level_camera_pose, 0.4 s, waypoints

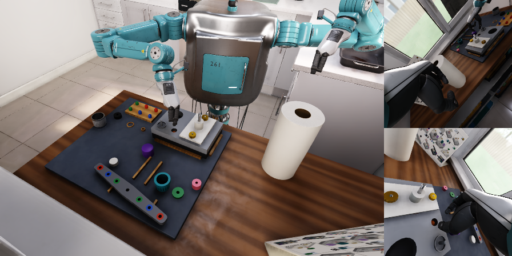R -54 523 603, 0 100 0, 23 0 -97, 14, tips 15 27 124, 15 68 125, 7 43 74. L 426 370 683, 0 100 0, 62 0 79, 12, tips 17 -27 106, 18 -66 108, 7 -43 74. Base. Camera 650, 2 68 73, 100 -2 0
R486631401500600500523500403014t500500500i500500500m500500500 L607593421500600500562500579012t500500500i500500500m500500500 B500500500

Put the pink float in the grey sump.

R486631401500600500523500403091t500461498i506530501m498557552 L607593421500600500562499579013i501500500
